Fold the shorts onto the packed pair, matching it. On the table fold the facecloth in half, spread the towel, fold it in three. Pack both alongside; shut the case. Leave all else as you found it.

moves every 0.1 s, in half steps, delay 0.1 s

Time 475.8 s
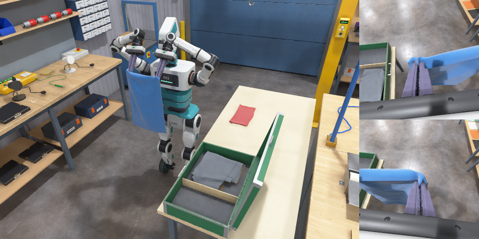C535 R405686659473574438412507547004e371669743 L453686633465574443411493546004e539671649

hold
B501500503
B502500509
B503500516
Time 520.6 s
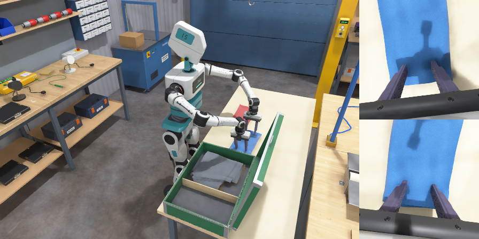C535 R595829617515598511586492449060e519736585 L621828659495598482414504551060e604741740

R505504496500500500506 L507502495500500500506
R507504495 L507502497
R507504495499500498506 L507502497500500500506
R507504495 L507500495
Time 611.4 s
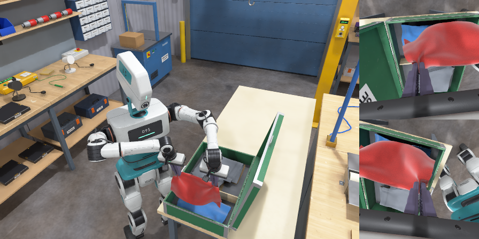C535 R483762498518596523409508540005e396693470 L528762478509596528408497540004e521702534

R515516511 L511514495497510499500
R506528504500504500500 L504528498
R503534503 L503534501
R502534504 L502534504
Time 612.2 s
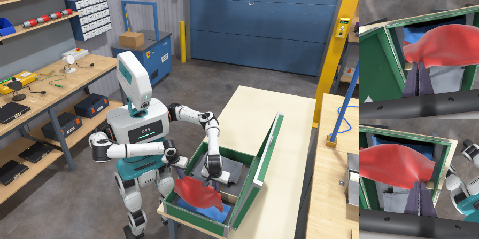C535 R487773501520596520412508547004e401695471 L531772477511596525412498547004e525706536

hold
hold
hold
hold
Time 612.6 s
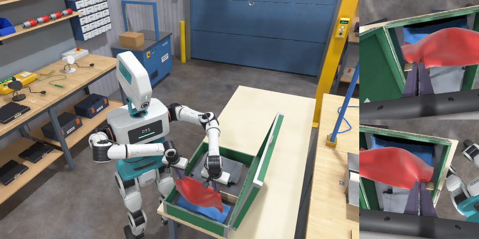C535 R487773501520596520412509547004e401695471 L531773478511596525412498547004e526707536

hold
hold
hold
hold
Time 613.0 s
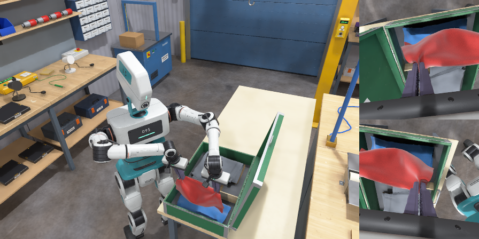C535 R487773501520596520412509547004e401695471 L531773478511596525412498547004e526707536

hold
hold
hold
hold
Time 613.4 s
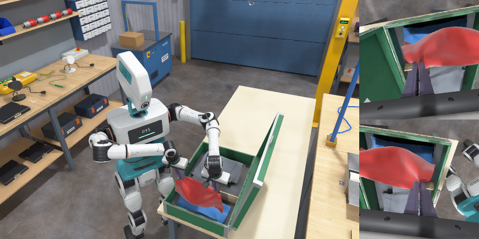C535 R487773501520596520412509547004e401695471 L531773478511596525412498547004e526707536

hold
hold
hold
hold
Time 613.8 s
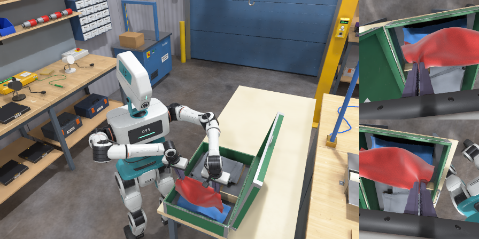C535 R487773501520596520412509547004e401695471 L531773478511596525412498547004e526707536

hold
hold
hold
hold
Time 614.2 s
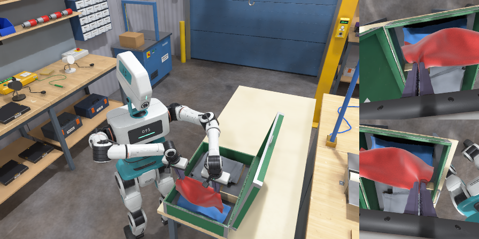C535 R487773501520596520412509547004e401695471 L531773478511596525412498547004e526707536

hold
hold
hold
hold
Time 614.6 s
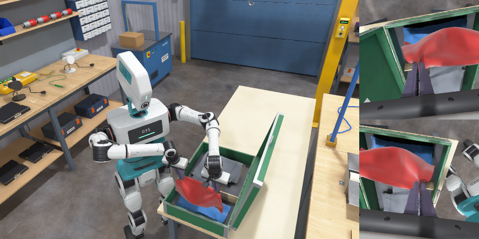C535 R487773501520596520412509547004e401695471 L531773478511596525412498547004e526707536

hold
R498508496 L500510496
R497518493 L497518493
R496522491 L496522491
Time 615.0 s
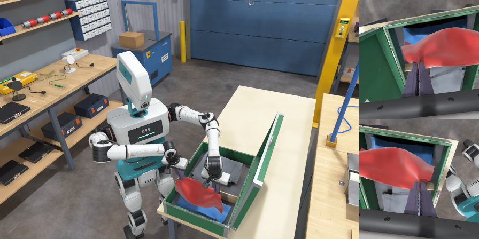C535 R487774501520596520412509547004e401695470 L531775477511596525412498547004e525707536

R494520492 L496520491
R494520492 L496520491
R497522493 L496522491
R497522493 L496522491
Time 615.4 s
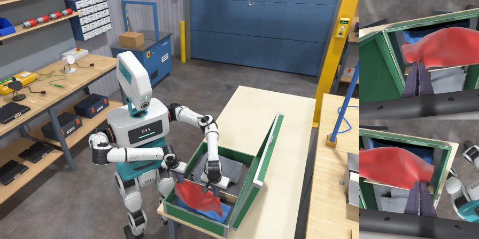C535 R486779499520596521412509547004e400698469 L530779475511596525412498547004e524710534

R496520491 L496520491
R492516486 L493516488
R491512482 L491512482
R490510480 L490512480
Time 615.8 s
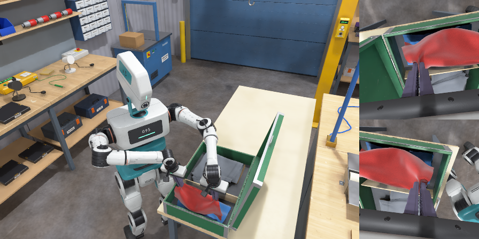C535 R484783496520596520412509547004e400700468 L529783473511596525412498547004e522713531

R490512480 L490512480
R490512480 L490512480499502498500
R490510480 L490510480
R490510480 L492512480
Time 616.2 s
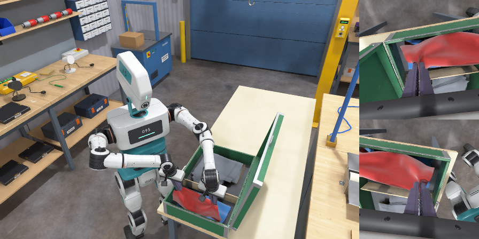C535 R482786492520596521412509547004e397702466 L526786469512596525412498547004e516716527

R491512484 L492512482
R498514496 L498514494
R506514508 L504514509
R509516516 L509514516
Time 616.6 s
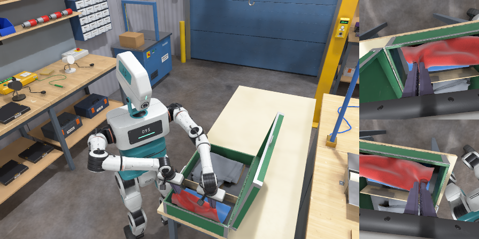C535 R481789490520596521412509547004e395703465 L525789466512596525412499547004e510720524

R509516518 L509514518
R509516516 L509514516
R509514516 L509516516
R509514518 L509516518
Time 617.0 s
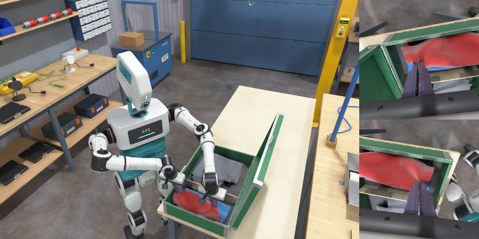C535 R483792494520596520412509547004e399704466 L527792470512596525412499547004e517719528

R510516520 L509514518
R509516518 L509514518
R509514516 L510516520
R509514516 L509516518
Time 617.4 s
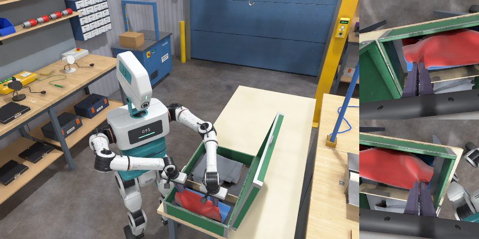C535 R485795498520596520412508547005e402706467 L529795474512596525412499547004e523719531

R509514516498502501500 L509514516
R508514514 L508514514499500503500
R508514514498500501500 L508514514e517496515
R508514514498500501500 L508514514e515496515
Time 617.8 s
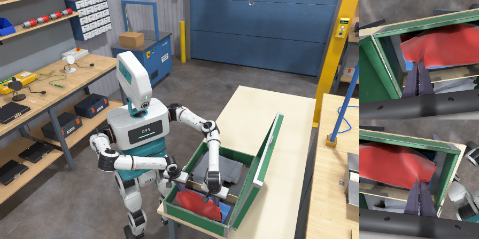C535 R487799501520596519412508547005e406706468 L531799477511596524412498547004e527719534

R508514514 L506514515498502501500e517496515
R508514514498502501500 L508514514
R507514517 L508512514498500501500
R507514517498500501500 L509514516498500501500
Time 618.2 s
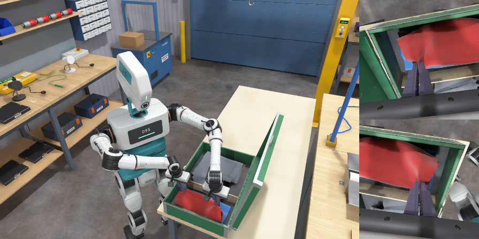C535 R489802504519596518412509547005e410707470 L533802481511597523412498547004e531718537

R508516514498500501500 L509514516
R508516514 L508514514498502501500
R508514514496502502500 L507516512496500502500
R508514514 L508514514496500502500
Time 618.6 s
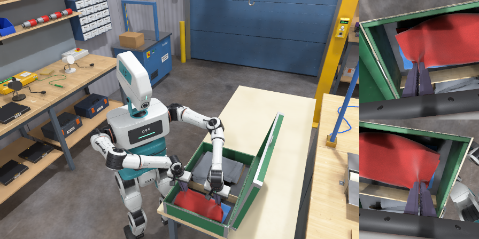C535 R490805507518597517412508547005e414708472 L535805484510597522412498548004e534719540

R507514512496500502500e519494516 L508514514496500502500
R507514512496500502500 L506514515496502502500
R507514512 L505514513497502503500
R506514515498502501500 L507514512
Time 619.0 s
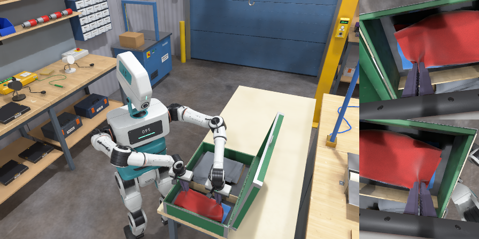C535 R492808510517598514412509547004e418708475 L536808487509598519412499548004e538719545

R506514515496502502500 L507514512498500501500
L506510508
hold
R499500498
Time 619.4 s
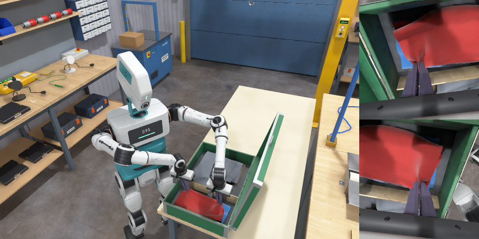C535 R493810513516598512412509547004e422708478 L537811489508598518412499547004e540720547

hold
hold
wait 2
L501500502
hold
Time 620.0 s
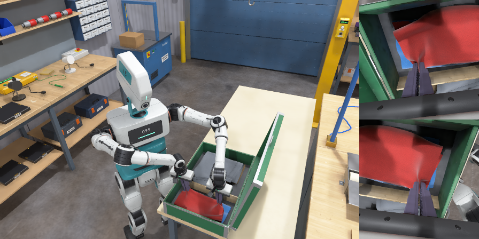C535 R493811512516598512412509547004e422708478 L537811489508598518412498547004e540720547

hold
hold
R498494494502500499500 L498492494
R494486492504500498500 L495486489502502499500
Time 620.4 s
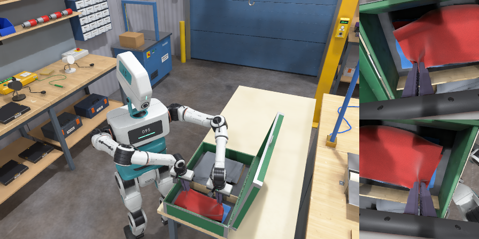C535 R493810512517598512412509547004e422708478 L537810489508598518412498547004e540720547

R492482490504500498500 L492484486504502498500
R491484489504500498500 L492484486506500498500
R492484490504500498500 L497482486
R492484490504500498500 L495484487504502498500
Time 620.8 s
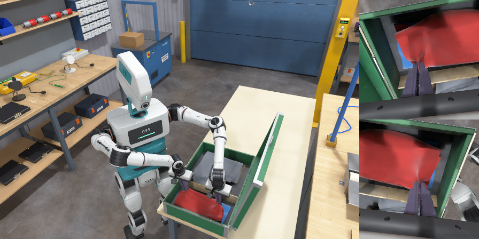C535 R491807510518597515412509547004e418707475 L536807486509597521412498547004e538719544

R492484490 L495484487504502498500
R493484488504500498500 L494484485503502497500
R493484488 L494484485503500497500
R492484486504500498500 L492484486504500498500
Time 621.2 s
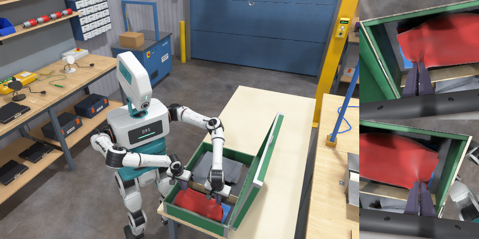C535 R490804508519597517412509547004e413706472 L535804484510597523412498548004e534719540

R492484486 L492484486504502498500
R491486484502502499500 L494486485
R492486486502500499500 L494484485504500498500
R494484485504500498500 L493484483504500498500
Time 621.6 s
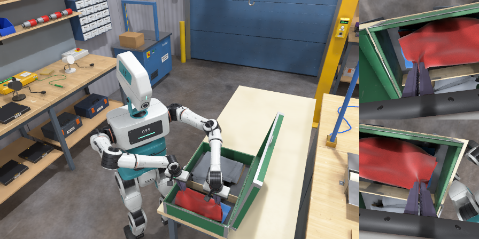C535 R488800504520596519412509547004e409706470 L533800480512596526412498547004e530719536

R494484485 L491486484503502497500
R492486486 L492486486503502497500
R492486486502500499500 L493484488
R492488486504500498500 L493488488504500498500
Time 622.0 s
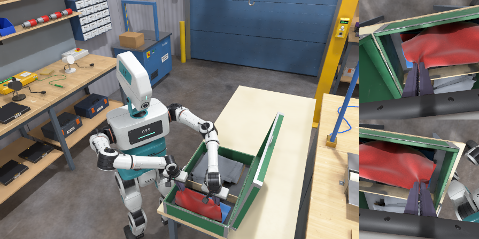C535 R486797501520596521412509547004e405705468 L532796477513595528412498547004e524719532

R494500490 L495500489
R496514495502500499500 L497516493
R498520496 L498520496501502497500
R500520496502502499500 L498518496
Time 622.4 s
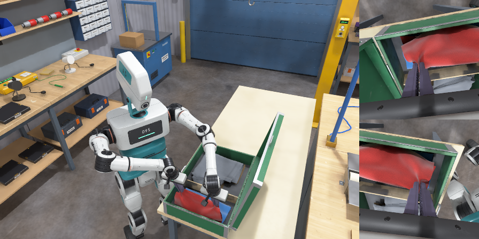C535 R485798500521595523412508547005e403706467 L530797475514594530412498547004e520721529

R498512496 L498512496
hold
L500500500500500500500
hold
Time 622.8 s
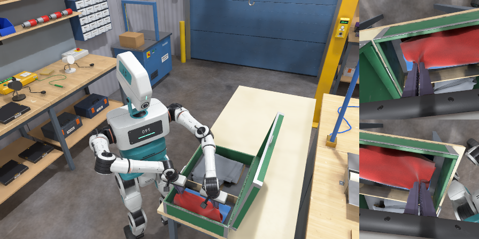C535 R485800499522595523412508547005e402708466 L530800474515594530412498548004e518723528

L500500500
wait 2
R503492503499500498500 L503492501
R504484505 L504484505
R503480507 L503480507502500499500
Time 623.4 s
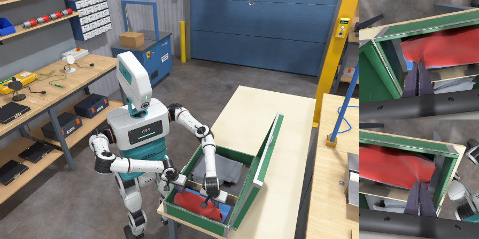C535 R485798499522595523412509547004e402708466 L531798475515594530412498547004e519722528

R503482507 L503482507
R506486508 L505486507
R506490510 L506490510
R507490512 L505490513
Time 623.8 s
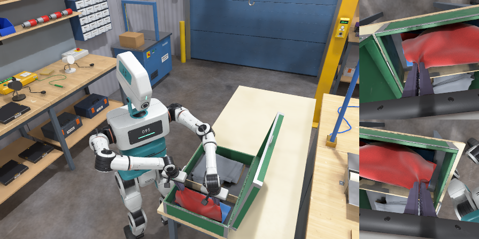C535 R486795501522595523412509547004e403706467 L531795476515594531412498547004e520720529

R505492511 L505492511
R501498502 L501498502
R496504491 L496504491
R491506484 L492508486
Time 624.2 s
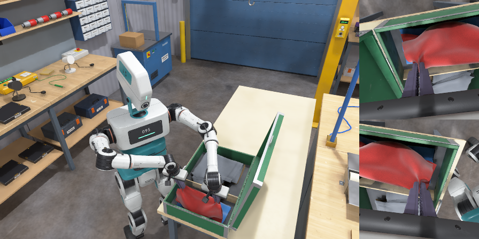C535 R487794502522595523412509547004e404705468 L532794478515594531412498547004e523718531

R491508484 L492508486
R493510488500500500500 L495508487
R495510489 L495510489
R495510489 L495512489
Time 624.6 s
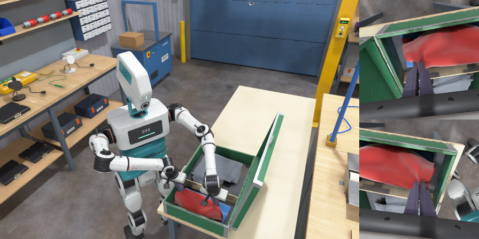C535 R485796499522595523412509547004e402706466 L531796475515594531412498547004e518721528

R496512491 L494512490
R498512494 L498512494
R499514498 L499512498
R500514500 L500514500
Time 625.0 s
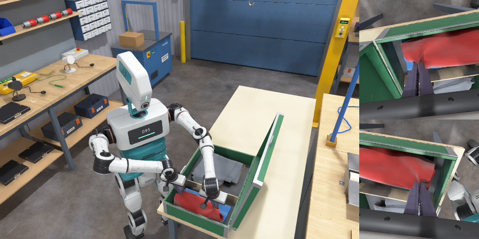C535 R484798498522595523412509547004e401708466 L530798473515594531412498547004e515723526

R500512500 L500514500
R500506500
R500502500
hold
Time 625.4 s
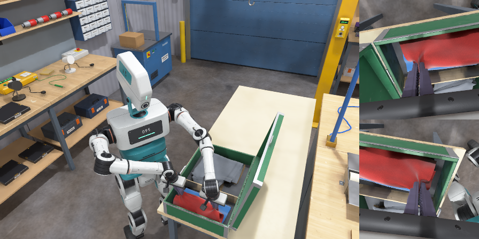C535 R484801498522595523412509547004e401709466 L530801473515594531412498547004e515725526

L502500499
hold
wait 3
Re491532489
Re483560481
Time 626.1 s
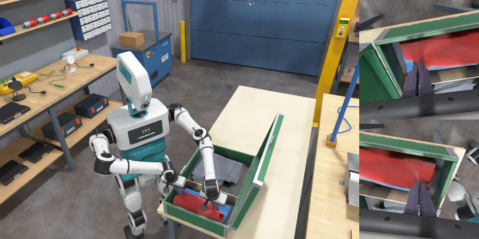C535 R484801498522595523412509547004e401709466 L530801473515594531412498547004e515725526

Re480570482
R500502500e486574488
Re488576492 Le500498500
Re493576499
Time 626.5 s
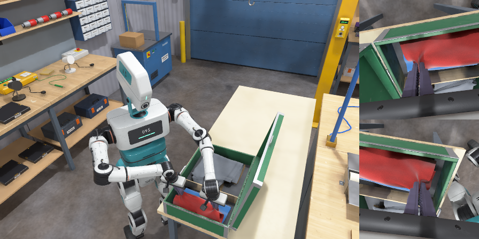C535 R484801498522595523412509547004e398723462 L530801473515594531412498547004e515725526

Re493578503
Re498578510
Re500580515
Re504576520
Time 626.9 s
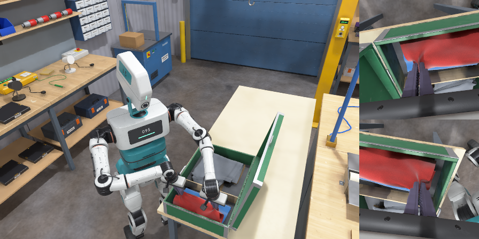C535 R484801498522595523412509547004e397740463 L530801473515594531412498547004e515724526

R500500500e506574526
R501504502e508558525 L501502502
R503510507e509532516 L503510507500502500500
R507512512 L505514513
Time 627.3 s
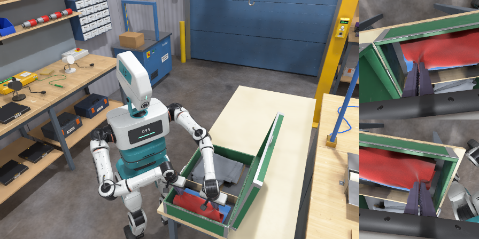C535 R484801498522595523412509547004e398755468 L530801473515594531412498547004e515724526

R509508516 L508508514498502501500
R509504518 L509502516
R510502520498502501500 L509502518498500501500
R509502518 L509502518499500503500
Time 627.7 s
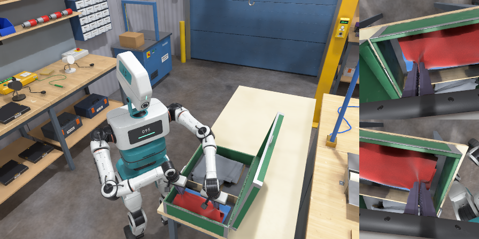C535 R486803501522595523412509547004e400757469 L531803476515594530412498548004e521723529

R509502518499500503500 L509502518499500503500
R509502518 L507502517498500501500
R509502518498500501500 L507504517498502501500
R509502516 L509504516
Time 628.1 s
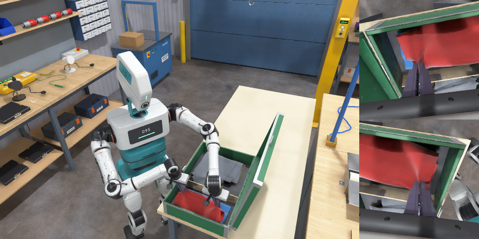C535 R488803505521595522412508547004e404757471 L533803480514595529412498547004e526721533

R509502518 L509502518498500501500
R510504520498502501500 L509504518496500502500
R509508518496502502500 L509508518
R509512518 L509510518497500503500
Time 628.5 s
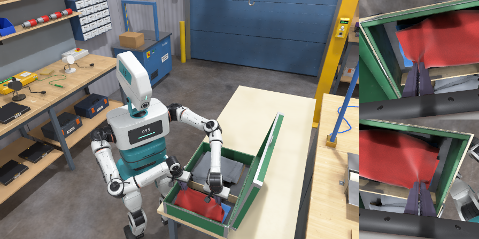C535 R490804509520596521412509547004e407757472 L535804484513595527412499548004e531720538

R509512518498500501500 L509512516497500503500
R509512518496500502500 L509512516496500502500
R509510518 L509512518496502502500
R509510518496502502500 L511510517494502502500
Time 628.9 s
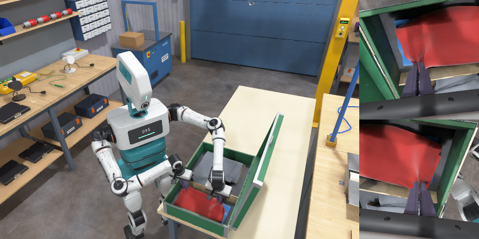C535 R492807513519596518412509547004e411758475 L537807488512596525412498547004e536720542

R510512520 L509510518
R509512518496502502500 L509512516497500503500
R508514514496500502500 L505514513497500503500
R505516513 L505516511494500502500
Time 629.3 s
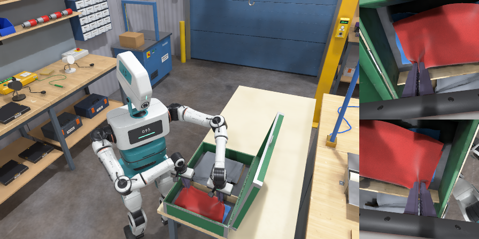C535 R494809517518597516412509547004e414758477 L539809491510597522412498548004e540720547

R505516513498500501500 L507516512494500502500
R508516514496502502500 L507516512
R508516514 L507518512496502502500
R506516515498500501500 L505518513496502502500
